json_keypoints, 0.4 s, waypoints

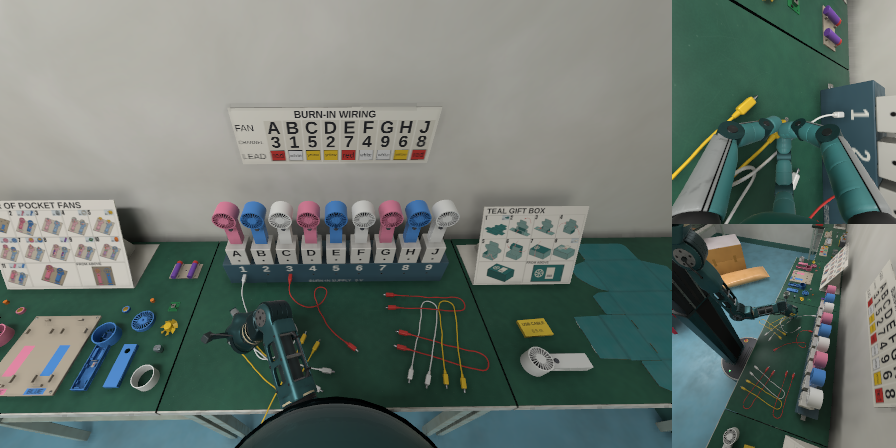R 463 282 50, 57 48 -67, 81 -45 37, 1, tips 0 -12 151, 1 0 145, -12 7 151. Base. Head 0 46. Camera 110 0 813, 70 0 -72, 0 -100 0
{"arm": {"points": [394.8, 224.4, 130.2, 454.2, 286.4, 45.7, 471.5, 277.0, 53.6], "thumb": [0.0, -12.1, 151.1], "index": [0.6, 0.4, 145.0], "middle": [-12.0, 6.9, 150.8]}, "base": [0.0, 0.0, 0.000], "head": [0.001, 0.798]}

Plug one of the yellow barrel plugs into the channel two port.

{"arm": {"points": [396.6, 224.9, 134.2, 458.7, 285.2, 50.0, 479.5, 272.1, 60.2], "thumb": [0.0, 7.2, 139.9], "index": [-11.5, -6.7, 135.7], "middle": [12.2, -7.2, 133.5]}}
